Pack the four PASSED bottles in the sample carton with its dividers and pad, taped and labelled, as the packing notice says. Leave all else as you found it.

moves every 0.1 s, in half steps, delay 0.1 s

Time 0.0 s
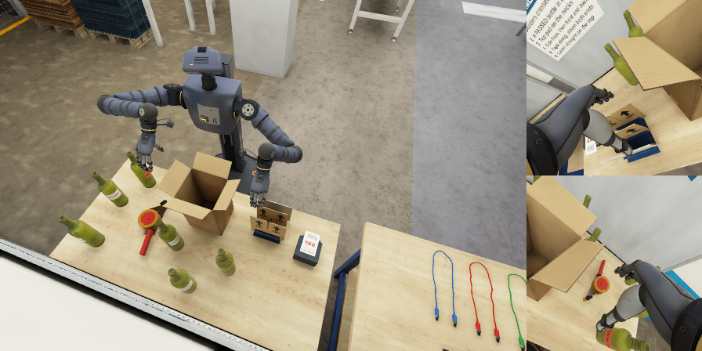C557 R378733428500600500474500404096t515488623i521606624m504606625r487607622l472604602e316706489 L495753395500600500527500596096t515512623i521394624m504394625r487393622l472396602e543759459

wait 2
Li501500500r500511501l500502501
Li502500500m501500500r500542494l502524507
Li502500500m502500500r502563467l506554496
Lr503549448l507560468
Lr502521458l505536455
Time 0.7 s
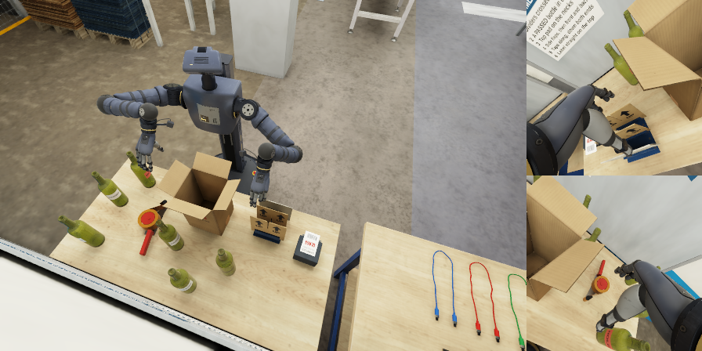C557 R378733428500600500474500404096t515488623i521606624m504606625r487607622l472604602e316706489 L495753395500600500527500596096t515512623i523395624m505394625r489451601l476440605e543759459

Ll501510466
hold
Lr500500498l500499495
R500498500 L500498500r500500498l500499497
R500490500e500490500 L500490500r500500498l501500498e500490500
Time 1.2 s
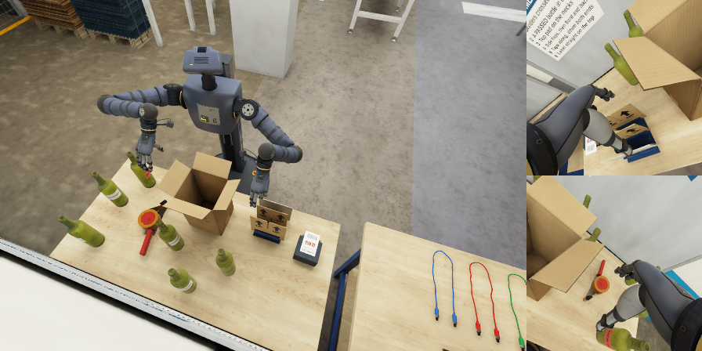C557 R378733428500600500474500404096t515488623i521606624m504606625r487607622l472604602e316706489 L495753395500600500527500596096t515512623i523394624m506394625r490460569l478461561e543759459

R500480500e500480500 L500480500r500500498l501500499e500480500
R500472500e500472500 L500472500e501472502
R500466503e500466500 L500466503e500466500
R500456503e500460500 L500456500r500499499e499460498
R500448500e502454499 L500448500e498454494
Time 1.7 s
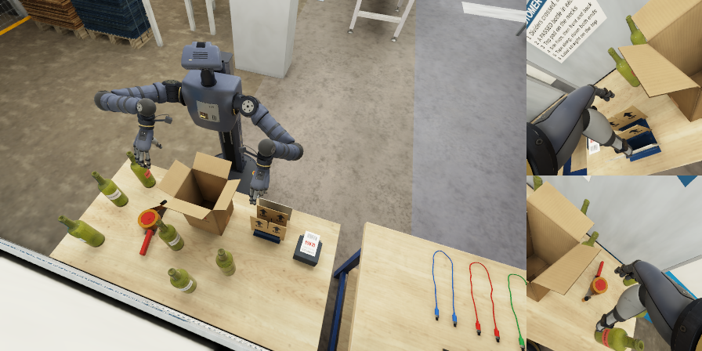C557 R378726428500600500474500404096t515488623i521606624m504606625r487607622l472604602e316700489 L495746395500600500527500596096t515512623i523394624m506394625r490460567l479461560e543753458

R500452500e502454499 L500452500e499454496
R500456500e500458500 L498456501e499458498
R500458500e500458500 L500458500e500458500
R500458500e500458500 L500458500e500458500
R500458500e500458500 L500458500e500458500
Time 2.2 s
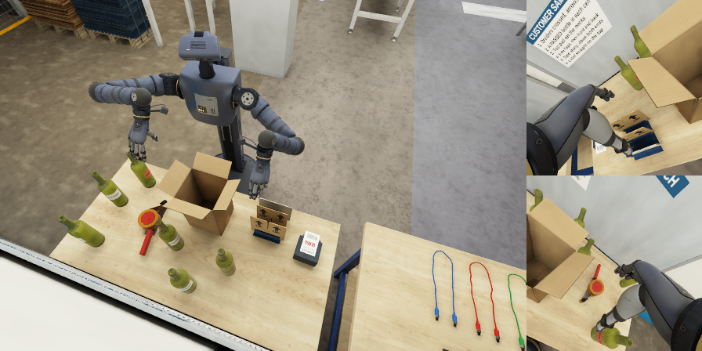C557 R378713428500600500474500404096t515488623i521606624m504606625r487607622l472604602e316688489 L495733394500600500527500596096t515512623i523394624m506394625r490460567l479461560e543741458

R500460500e500460500 L500460500e501460502
R500460500e500460500 L500458500e500460500
R500462500e500460500 L501460502e500460500
R500462500e500460500 L498462501e501462502
R498462501e498462501 L498464501e501462502
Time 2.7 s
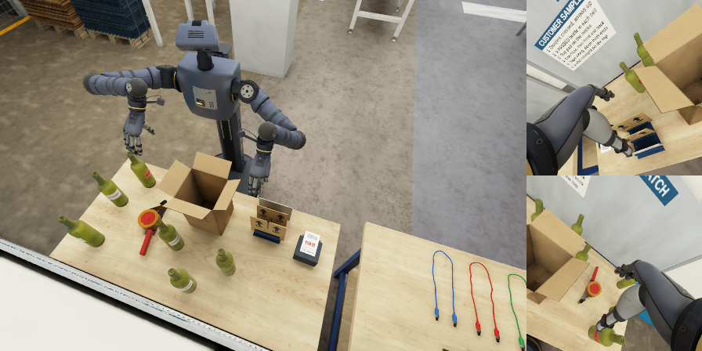C557 R378702428500600500474500404096t515488623i521606624m504606625r487607622l472604602e316677489 L495722395500600500527500596096t515512623i523394624m506394625r490460567l479461560e543730458

R498462501e498462501 L500462500e501462502
R500460500e500460500 L500458500e500460500
R500458500e502458499 L500456500e499458498
R501460502e500460500 L500460500e500460500
R501460502e500460500 L500460500e500462500
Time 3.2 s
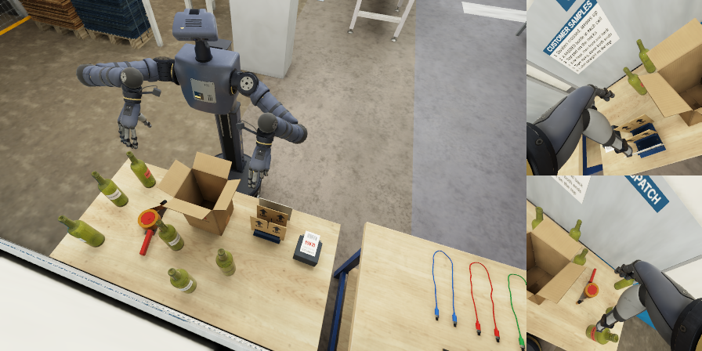C557 R378691428500600500474500404096t515488623i521606624m504606625r487607622l472604602e316666489 L495711395500600500527500596096t515512623i523394624m506394625r490460567l479461560e543719458

R500460500e500460500 L501460502e500460500
R500460500e500460500 L500460500e501460502
R500462500e500462500 L500462500e501460502
R500460500e500462500 L500462500e500462500
R500460500e500462500 L498462501e500462500
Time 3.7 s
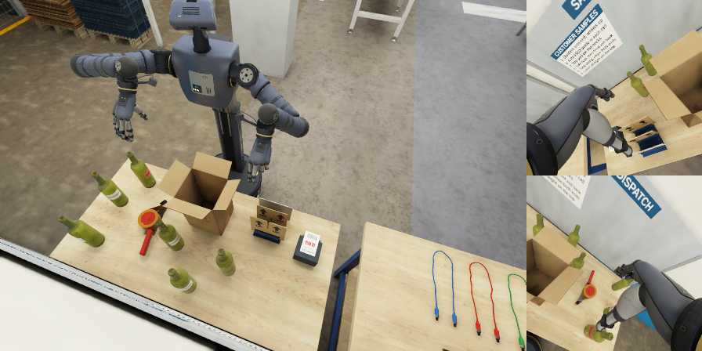C557 R378680428500600500474500404096t515488623i521606624m504606625r487607622l472604602e316655489 L495700395500600500527500596096t515512623i523394624m506394625r490460567l479461560e543708458

R498462501e500462500 L498460501e500462500
R498464501e498462501 L500462500e500462500
R500464500e500462500 L500464500e500464503
R500470500e497464500 L500470500e502466506
R500478500e497472500 L500478500e502472506
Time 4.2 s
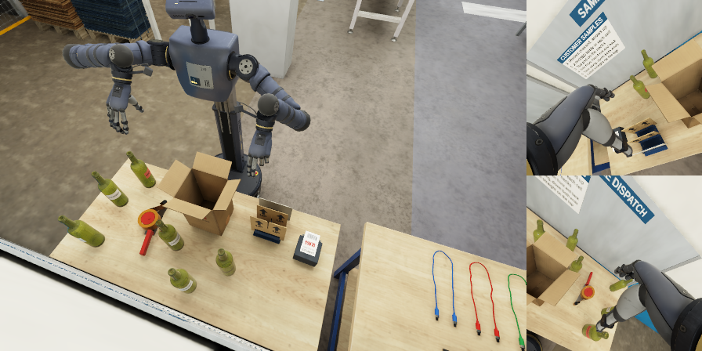C557 R378670428500600500474500404096t515488623i521606624m504606625r487607622l472604602e316645489 L495690395500600500527500596096t515512623i523394624m506394625r490460567l479461560e543698458

R500488500 L501490502
R500496500 L500496500
hold
hold
hold
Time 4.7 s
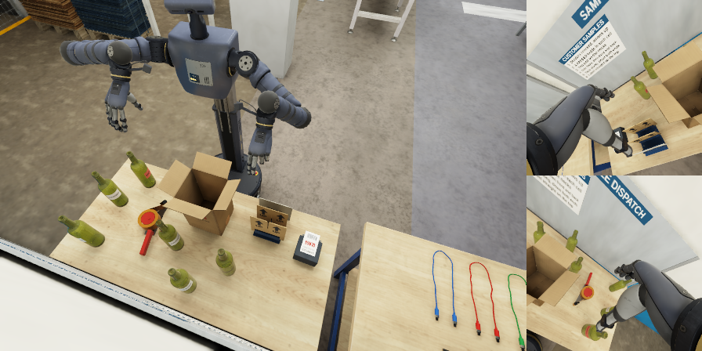C557 R378668428500600500474500404096t515488623i521606624m504606625r487607622l472604602e316641489 L495688394500600500527500596096t515512623i523394624m506394625r490460567l479461560e543694458

hold
B500500502
B500500507
B500500516
B500500526
L504500502 B500500535
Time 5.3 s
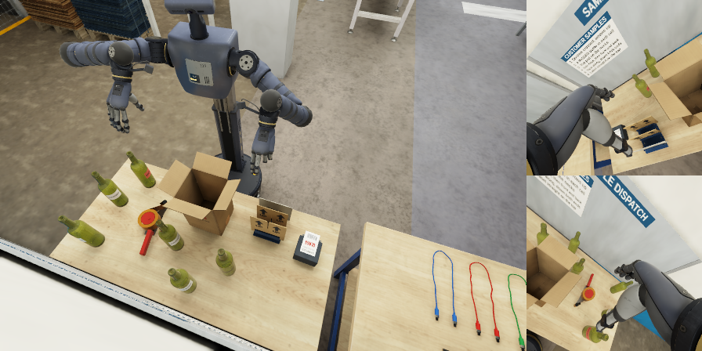C557 R381668426500600500477500403096t515488623i521606624m504606625r487607622l472604602e317641487 L499688396500600500524500597096t515512623i523394624m506394625r490460567l479461560e545694461

R506498501 B500500542
L504500502 B500500549
B500500556
R500500500 L501498502 B500500563
B500500568
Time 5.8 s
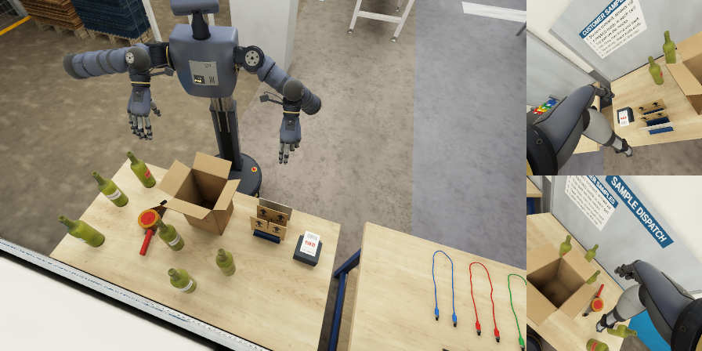C557 R403668418500600500495500400096t515488623i521606624m504606625r487607622l472604602e328641468 L525688411500600500506500600096t515512623i523394624m506394625r490460567l479461560e557694480

B500500573
B500500576
L501500502 B500500579
R501498502 B500500581
B500500582
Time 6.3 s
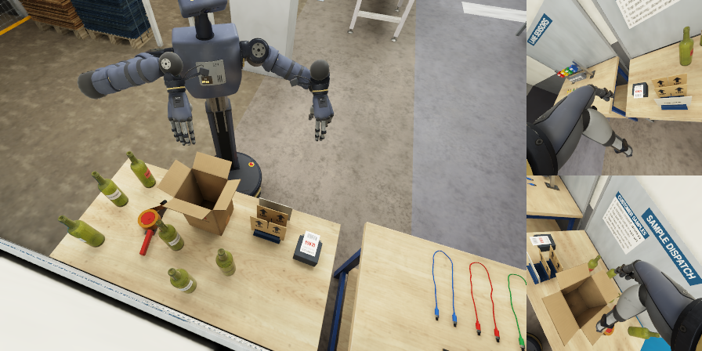C557 R440668414500600500523500403096t515488623i521606624m504606625r487607622l472604602e352641441 L559688441500600500477500597096t515512623i523394624m506394625r490460567l479461560e569694516

B500500582
B500500581
B500500579
R498500501 B500500576
B500500572
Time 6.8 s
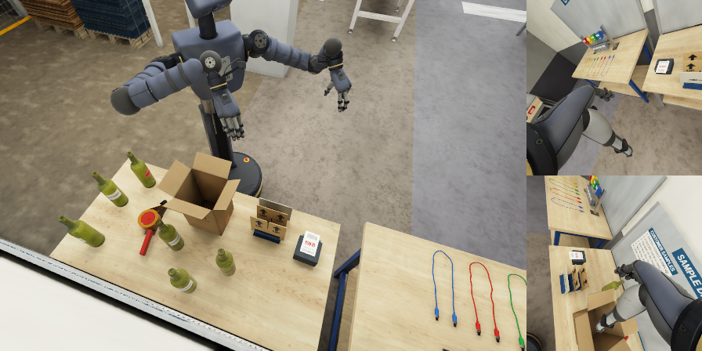C557 R478668421500600500551500414096t515488623i521606624m504606625r487607622l472604602e387641420 L583688483500600500449500586096t515512623i523394624m506394625r490460567l479461560e571694558

B500500566
B500500560
B500500554
R496500498 B500500547
B500500539
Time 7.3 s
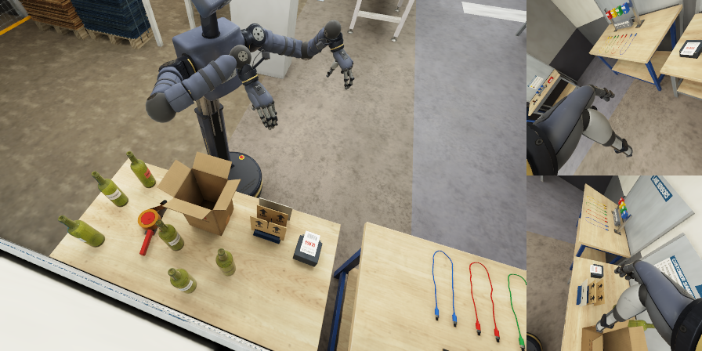C557 R505668435500600500570500428096t515488623i521606624m504606625r487607622l472604602e418641412 L593688519500600500430500572096t515512623i523394624m506394625r490460567l479461560e562694590

B500500531
L498498497 B500500523
B500500514
R498500497 L499500496 B501500505
B510500500
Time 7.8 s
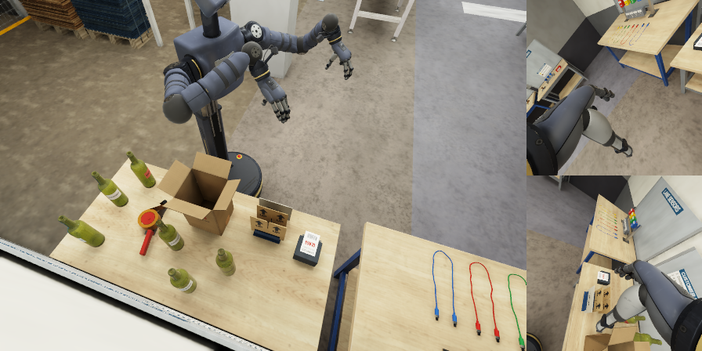C557 R514668441500600500576500435096t515488623i521606624m504606625r487607622l472604602e432641411 L594688533500600500424500565096t515512623i523394624m506394625r490460567l479461560e557694604

B524500499
B539500499
B549500500
B553500500
B551500500
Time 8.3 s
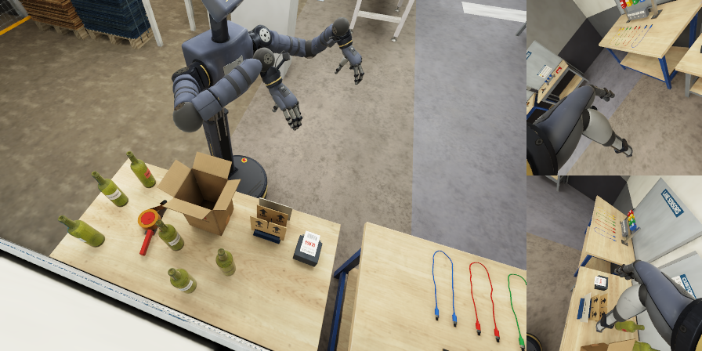C557 R527668429500600500576500435096t515488623i521606624m504606625r487607622l472604602e443641401 L607688521500600500424500565096t515512623i523394624m506394625r490460567l479461560e568694594

B544500500
B532500500
B516500500
B503500497
B498500491
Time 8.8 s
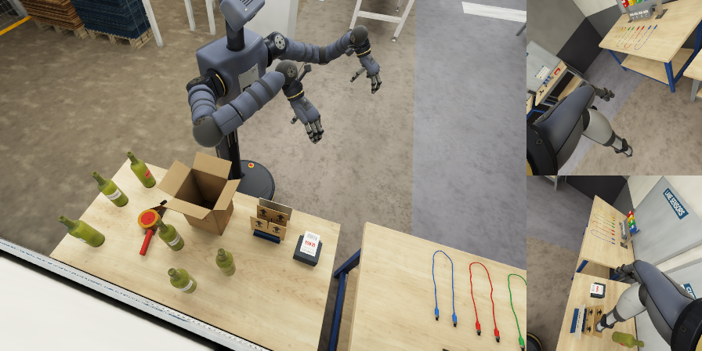C557 R541668417499600500576501435096t515488623i521606624m504606625r487607622l472604602e458641388 L622688509500600500424499565096t515512623i523394624m506394625r490460567l479461560e583694580

B499500481
B500500472
R503504490 L503502490 B500500463
L503502490 B500500455
R496500498 B501500448
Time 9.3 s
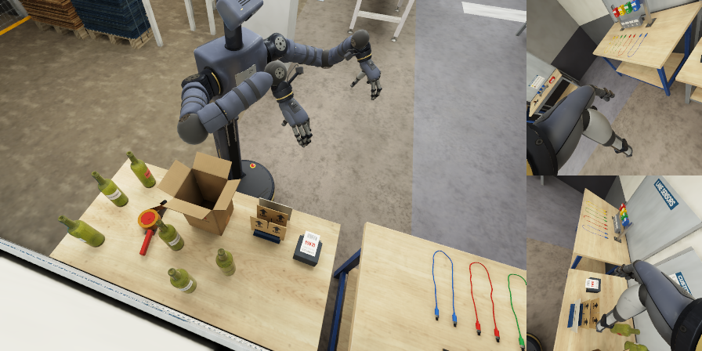C557 R530668411500600500569500428096t515488623i521606624m504606625r487607622l472604602e447641389 L619688494500600500431500572096t515512623i523394624m506394625r490460567l479461560e588694571

L496496501 B500500442
B500500436
R497498500 B500500430
B500500426
B500500422
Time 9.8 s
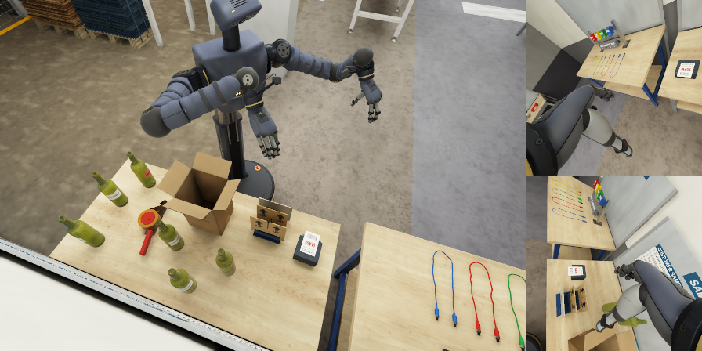C557 R502668398500600500550500413096t515488623i521606624m504606625r487607622l472604602e418641395 L609688458500600500450500587096t515512623i523394624m506394625r490460567l479461560e596694540

L497500500 B500500420
B500500418
B500500418
B500500418
L500500500 B500500420
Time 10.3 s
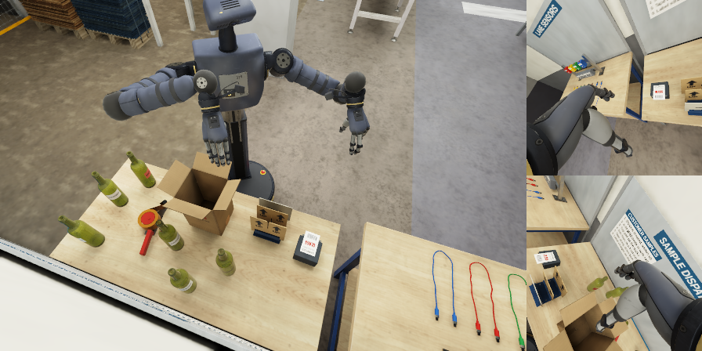C557 R464668391500600500522500402096t515488623i521606624m504606625r487607622l472604602e383641414 L583688416500600500479500598096t515512623i523394624m506394625r490460567l479461560e597694499

B500500423
B500500426
B500500430
B500500436
B500500442
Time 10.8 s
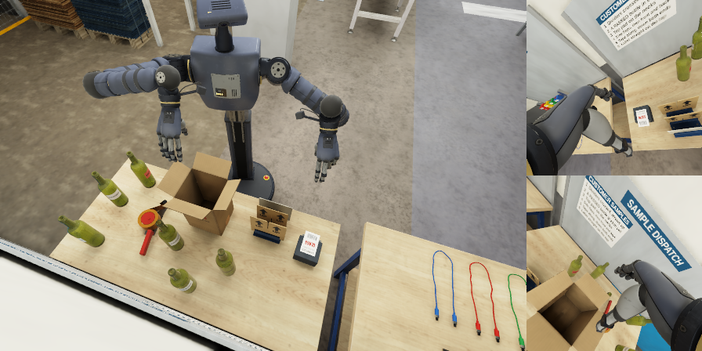C557 R428668396500600500494500400096t515488623i521606624m504606625r487607622l472604602e357641441 L550688386500600500507500600096t515512623i523394624m506394625r490460567l479461560e586694462

R503500500 B500500449
B500500456
L504500502 B500500464
B500500472
B500500481
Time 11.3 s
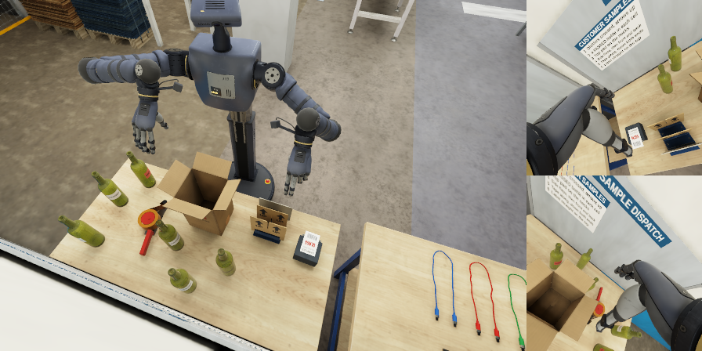C557 R408668403500600500477500403096t515488623i521606624m504606625r487607622l472604602e344641462 L526688374500600500523500597096t515512623i523394624m506394625r490460567l479461560e573694440

R503500500 B500500490
R504500499 L503500500
hold
L503500500
hold
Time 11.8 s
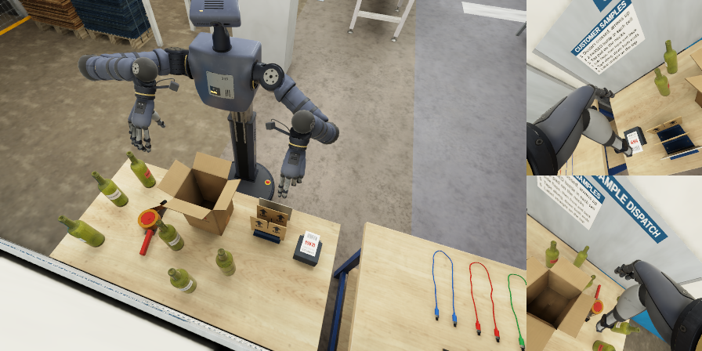C557 R405668405500600500474500403096t515488623i521606624m504606625r487607622l472604602e342641466 L523688372500600500526500597096t515512623i523394624m506394625r490460567l479461560e570694436

hold
hold
L498522504t500492501i500511501m500508500e516498518
L496546508t500488501i500515501m500512500e531498536
L496570514500502500500t500487501i500513500m500512500
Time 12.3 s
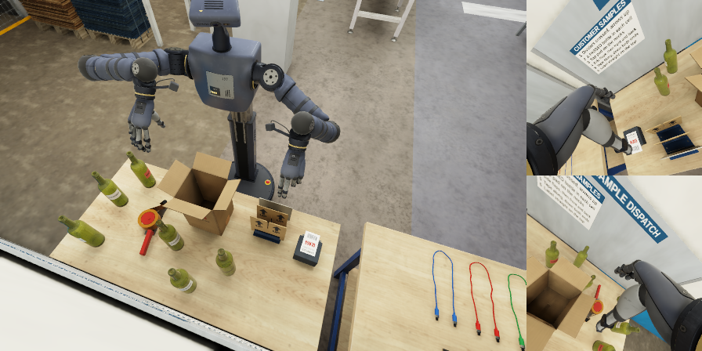C557 R405668405500600500474500403096t515488623i521606624m504606625r487607622l472604602e343641466 L522691372500600500526500597092t515507624i523402626m506399625r490460567l479461560e572694438

L494588518t500488500i501511500m500512500
L490600520500502500500t500487500i501512500m500512500
L490602520500502500500t500488500i500512500m500512500
L489602519500504500500t500488500i500512500m500512500
L489604519t500490500i500512500m500512500
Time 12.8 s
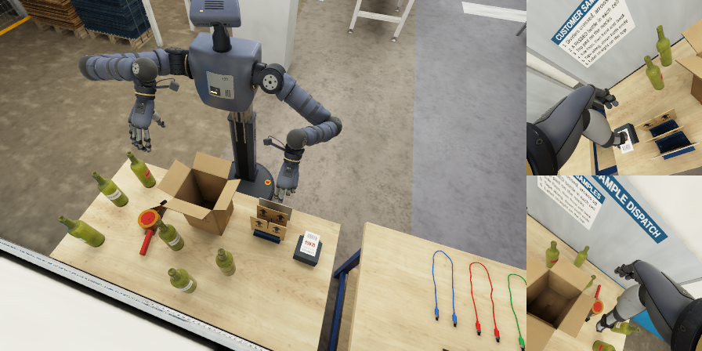C557 R405668405500600500474500403096t515488623i521606624m504606625r487607622l472604602e343641466 L520716377500600500528500596052t515487624i524422625m506419625r490460567l479461560e578701451

L490604520500502500500t500491500i500505500m500512500
L492604519500502500500t500492500i500505500m500505500
L492604519500502500500t500497500m500504500
L490604520500502500500t500497500i500502500
L490602520500502500500t500494499i499504499m500505499r500500499l500500499
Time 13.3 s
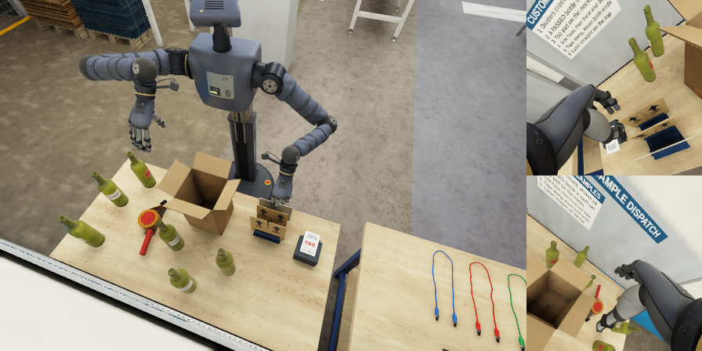C557 R405668405500600500474500403096t515488623i521606624m504606625r487607622l472604602e343641466 L518745382500600500530500595029t515476625i524432626m506431625r490460567l479461560e577711464

L492602519499502498500t500498500i499500500m500501500l500500499
L491598517i500499500l500499500
L493590513500502500500l500500501
L496572508
L500550503
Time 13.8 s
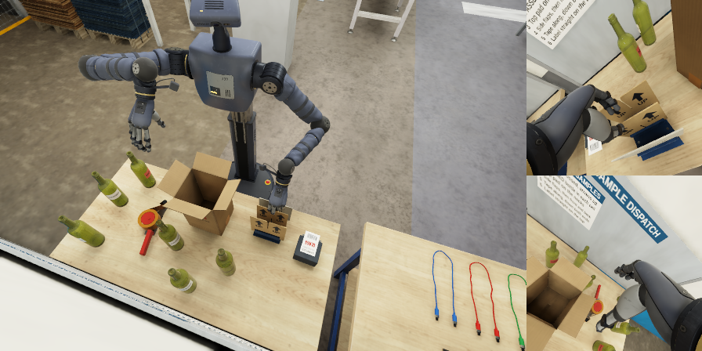C557 R405668405500600500474500403096t515488623i521606624m504606625r487607622l472604602e343641466 L516771387500600501532499595026t515473624i524433625m506433625r490460566l479461560e572720473

L500524500
hold
L500500500
hold
L498502501t500495500i500504500m500504500
L498516501t500494500i500505500m500505500
L497532500i500505500m500505500
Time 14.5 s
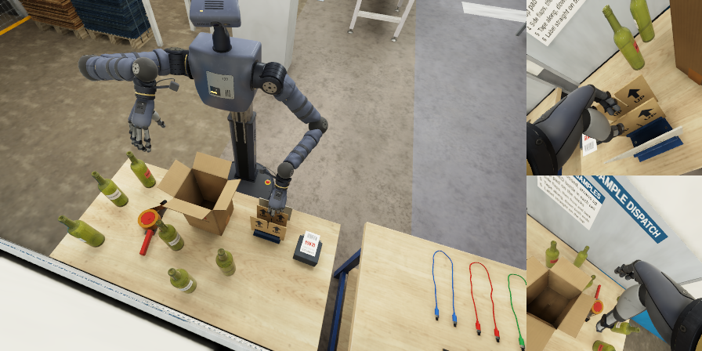C557 R405668405500600500474500403096t515488623i521606624m504606625r487607622l472604602e343641466 L515776387500600500532500595022t515471625i524435625m506435625r490460566l479461560e570723475

L497536500t500495500i500505500m500505500
L500532500t500495500i500505500m500505500
L500518500t500495500i500505500m501505500
L500506500t500495500i500505500m501505500
Lt500495500i500505500m500505500
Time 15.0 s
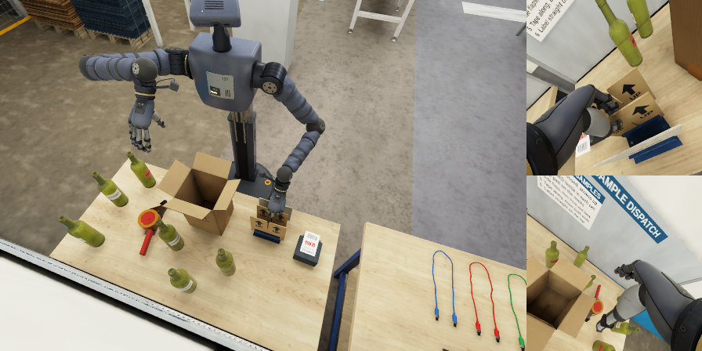C557 R405668405500600500474500403096t515488623i521606624m504606625r487607622l472604602e343641466 L515783387500600500532500595006t515463625i524442625m506443626r490460566l479461560e568725476

Lt500495500i500505500m500506500
Lt500498499i500502499m500502499
Lt501490496i499504498m499504497r500500499l500500499
Lt502481492i498507497m499508495r500500497l501500497
Lt503477490i497509496m499510494
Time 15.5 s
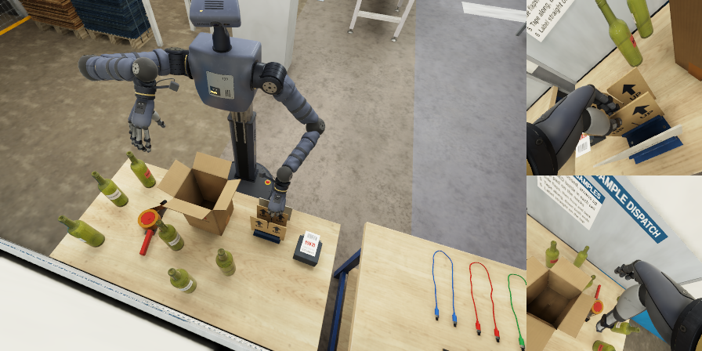C557 R405668405500600500474500403096t515488623i521606624m504606625r487607622l472604602e343641466 L515784387500600500532500595000t515460624i524446625m506446625r490460565l478461559e568726476

Li498510496r500500497l501499497
Li498510496m499511495r500500497l501500497
Lm499511495l500500498
Lt502479491r500500497l500500498
L500496500
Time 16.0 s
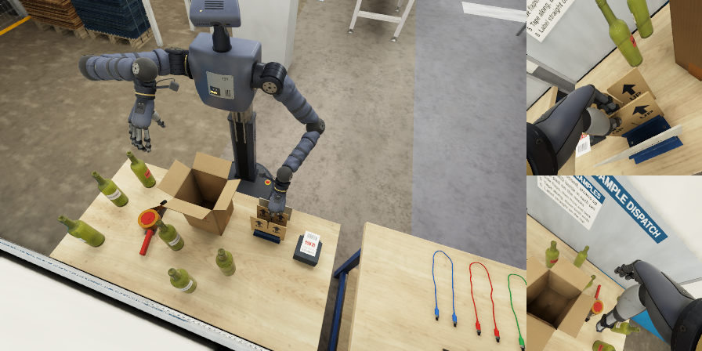C557 R405668405500600500474500403096t515488623i521606624m504606625r487607622l472604602e343641466 L515784387500600500532500595000t515459624i524447625m507447625r490460561l479461555e568726476

L500478500r500499497l500499498
L500456500
L500444503
L500436503r500499499l500499498
L500422500
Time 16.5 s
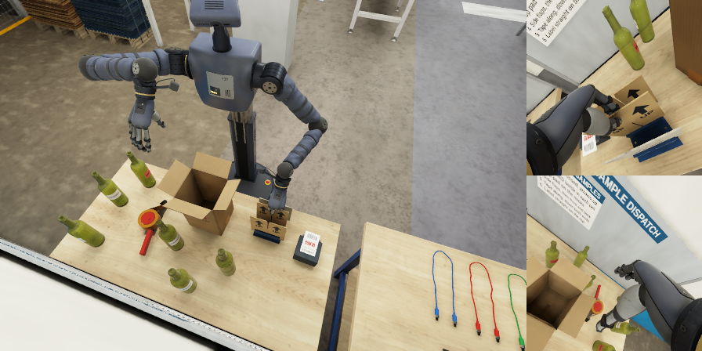C557 R405668405500600500474500403096t515488623i521606624m504606625r487607622l472604602e343641466 L515774387500600500532500595000t515459624i524447625m507447625r490459557l478459552e570723475

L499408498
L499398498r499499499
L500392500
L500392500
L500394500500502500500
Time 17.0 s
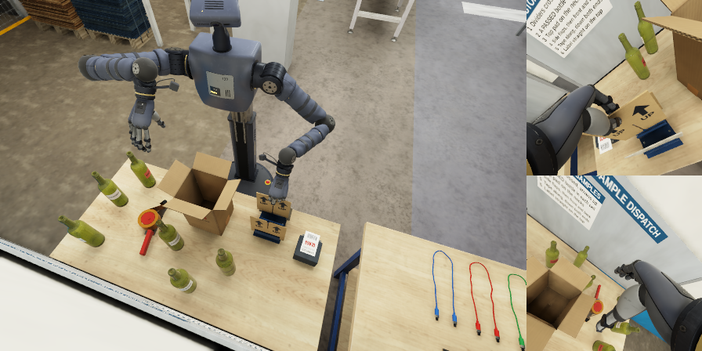C557 R405668405500600500474500403096t515488623i521606624m504606625r487607622l472604602e343641466 L515748387500600500532500595000t515459624i524447625m507447625r490458556l478459551e576714469

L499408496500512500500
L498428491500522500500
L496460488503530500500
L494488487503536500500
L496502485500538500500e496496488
